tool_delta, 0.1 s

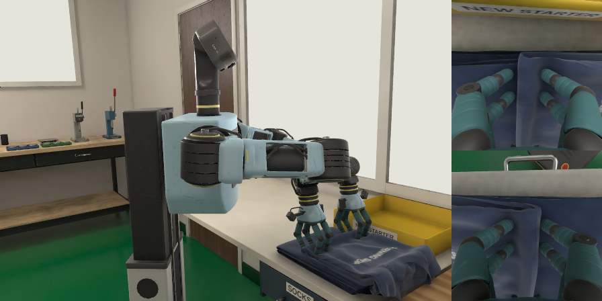R 257 474 1018, 10 98 -15, -55 18 82, 34, tips 19 -25 131, 19 25 131, -19 26 131, -19 -26 131. L 413 474 1119, 10 99 -14, 55 -17 -82, 35, tips 19 26 131, 19 -26 131, -19 -26 131, -19 27 131. Base. Camera 532, -1 16 99, 100 3 0

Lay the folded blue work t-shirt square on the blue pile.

R500496502503500500491t500505500i500496500m500495500r500505500 L500503502497500500491t500495500i500505500m500505500r500495500 B500500500
